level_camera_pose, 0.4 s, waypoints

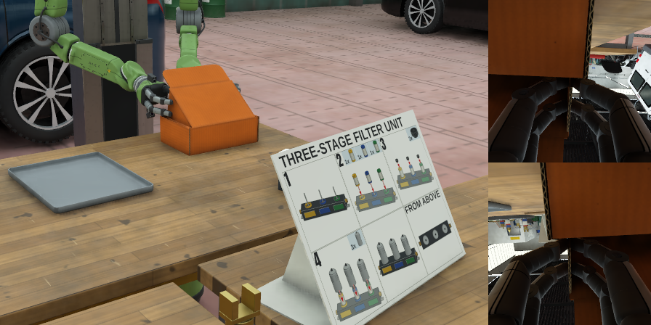R -193 489 1848, 59 17 -79, 81 -3 59, 0, tips 18 -6 146, 18 7 146, -18 7 146, -18 -7 146. L -20 491 1980, 60 18 -78, 79 2 61, 0, tips 18 7 147, 18 -6 146, -18 -7 146, -18 6 146. Base. Camera 602, 1 33 94, 100 -3 0
R452622712559517421581497559000t500500500i500500500m500500500r500500500 L495623745560518422579502561000t500500500i500500500m500500500r500500500 B500500500

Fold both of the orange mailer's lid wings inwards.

R452621712558517420581497559000t500502499i500497499m500496498r500503499 L495622745560518422579502562000t500497498i500504498m500504499r500497499 B500499500
